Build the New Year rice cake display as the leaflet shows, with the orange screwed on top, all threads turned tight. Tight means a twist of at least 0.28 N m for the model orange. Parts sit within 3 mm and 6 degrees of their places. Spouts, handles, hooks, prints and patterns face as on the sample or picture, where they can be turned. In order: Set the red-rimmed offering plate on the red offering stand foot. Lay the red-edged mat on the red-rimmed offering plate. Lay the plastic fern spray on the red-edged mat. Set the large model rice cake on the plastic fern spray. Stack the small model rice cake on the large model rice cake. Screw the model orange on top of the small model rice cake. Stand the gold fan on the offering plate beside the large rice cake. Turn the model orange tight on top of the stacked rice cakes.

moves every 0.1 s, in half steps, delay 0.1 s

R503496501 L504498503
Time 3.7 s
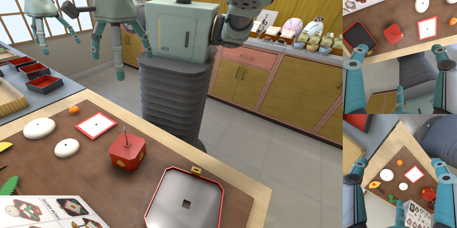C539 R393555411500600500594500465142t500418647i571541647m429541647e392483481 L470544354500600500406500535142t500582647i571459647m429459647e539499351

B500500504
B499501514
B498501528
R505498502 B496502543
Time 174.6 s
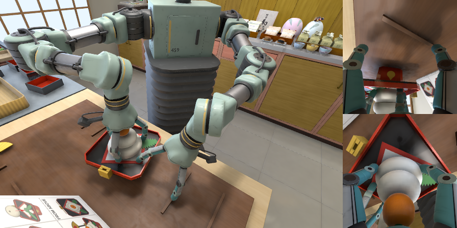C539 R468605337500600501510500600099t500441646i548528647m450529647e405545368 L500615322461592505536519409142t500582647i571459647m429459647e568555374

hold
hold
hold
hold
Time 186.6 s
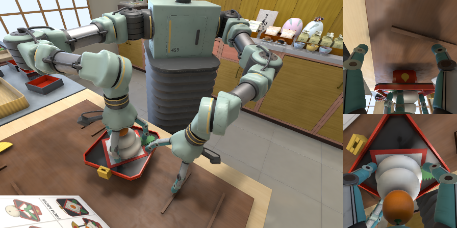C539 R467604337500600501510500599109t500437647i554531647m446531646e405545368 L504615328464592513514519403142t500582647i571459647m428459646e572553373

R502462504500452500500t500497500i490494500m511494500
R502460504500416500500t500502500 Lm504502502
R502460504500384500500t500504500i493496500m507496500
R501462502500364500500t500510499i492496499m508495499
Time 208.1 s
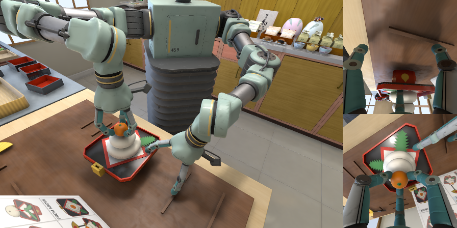C539 R466589336500600500503500400033t500474645i521513645m481511646e405524370 L504615327464592513514520403142t500582647i571459647m429459646e571553373

R503496505500488500500
hold
hold
Rt500528485i465478474m536480473
Rt500514495i482489491m518490491 Lm506505503
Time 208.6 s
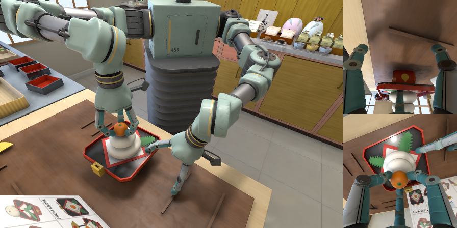C539 R467589336500600500513500401033t500473645i521513645m481511646e405523370 L504615327464592513514520403142t500582647i571459647m429459646e571553373

Rt500499500i500500501m500500501
Rt500498500i501501500m499501500
Rt500497500i502501500m498501500 Lm507504503
Rt500497500i503501499m498501499
Rt500490501i510504500m489506500
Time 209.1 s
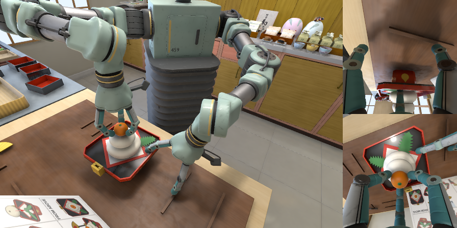C539 R467589337500600500513500401040t500470645i523515646m478513647e405523371 L504615327464592513514519403142t500582647i571459647m429459647e571553373

Rt500482501i518509500m479512499
Rt500475501i522512501m476514500
Rt500472501i524514501m476514500
Rt500478500i520512500m481511500
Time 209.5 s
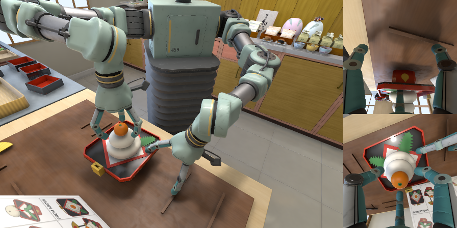C539 R467589337501600500513500401084t500449647i542524647m457525647e405523371 L504615327464592513514519403142t500582647i571459647m429459647e571553373

Rt500488500
Rt500496499i507503499
Lm507504503
hold
hold
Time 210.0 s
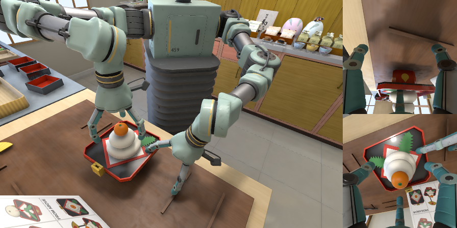C539 R467589337501600500513500401119t500432646i559533646m442534647e405523371 L504615327464592513514519403142t500582647i571459647m429459647e571553373

Rm499500500
hold
Lm507503503
R503498501500508500500
R501498502500520500500
R502498504500538500500
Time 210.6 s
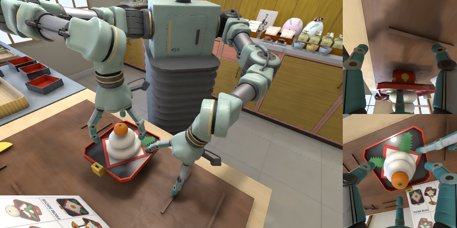C539 R467589336501600500511500401120t500432646i559533646m441534647e405523371 L504615327464592513514520403142t500582647i571459647m429459647e571553373

R502498504500556500500
R502496504500568500500
R502496504500574500500
R502496504500576500500
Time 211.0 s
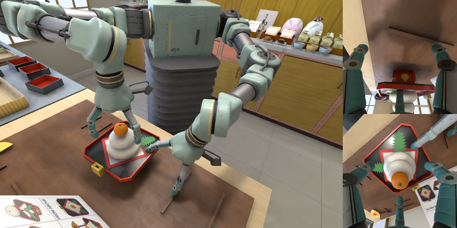C539 R467589337501600500481500402120t500432646i559533646m441534647e405524370 L504615327464592513514520403142t500582647i571459647m429459647e571553373

R502498504500576500500e503504497
R502498504500576500500
R501498502500576500500
R502498504500576500500
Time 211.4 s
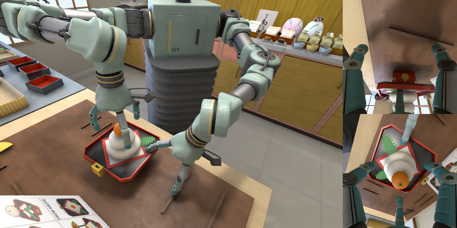C539 R467589337500600500442500419120t500432646i559533646m441534647e405525370 L504615327464592513514520403142t500582647i571459647m429459647e571553373

R502498504500576500500
R502496504500576500500
R501496502500576500500
R501496502500566500500 Lm506504502
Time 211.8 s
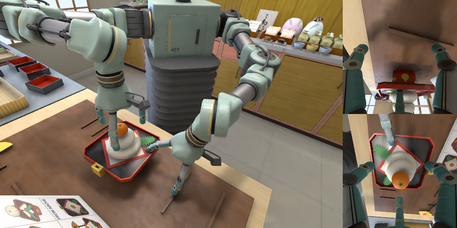C539 R467589337500600500413500450120t500432646i559533646m441534647e405527370 L504615327464592513514520403142t500582647i571459647m429459647e571553373

R501498502500556500500
R502500504500536500500
R502502504
R502506504
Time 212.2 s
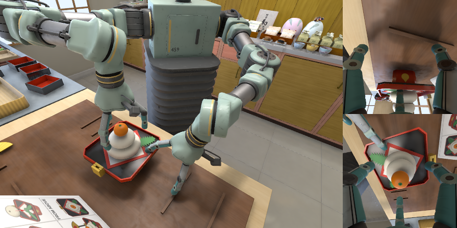C539 R467589337500600500403500478120t500432646i559533646m441534647e404528370 L504615327464592513514519403142t500582647i571459647m429459646e571553373

R501512502
R501516502
R501518502
R502518504
